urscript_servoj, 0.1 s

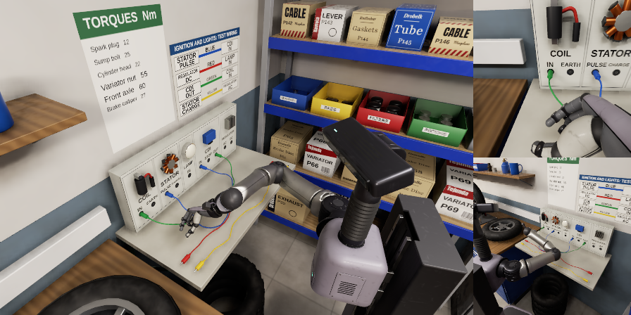R joints 88 45 104 116 -130 -74 127, 551 -12 89, 35 65 -68, 81 -57 -12, 14, tips 13 21 105, 13 59 106, 6 36 62, -8 34 55. Torso joints 659. Base. Camera 234 553 810, 20 -80 -56, -97 -25 1
servoj([1.5390, 0.7887, 1.8204, 2.0322, -2.2664, -1.2983, 2.2213])
rq_move(210)
set_thumb([0.013, 0.021, 0.105])
set_index([0.013, 0.059, 0.106])
set_middle([0.006, 0.036, 0.062])
set_ring([-0.008, 0.034, 0.055])
set_torso([0.659])
set_base([0.000, 0.000, 0.0000])

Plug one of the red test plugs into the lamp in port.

servoj([1.5123, 0.8560, 1.7722, 2.0951, -2.2641, -1.1375, 2.0057])
set_index([0.013, 0.059, 0.105])
set_base([0.000, 0.000, -0.0001])
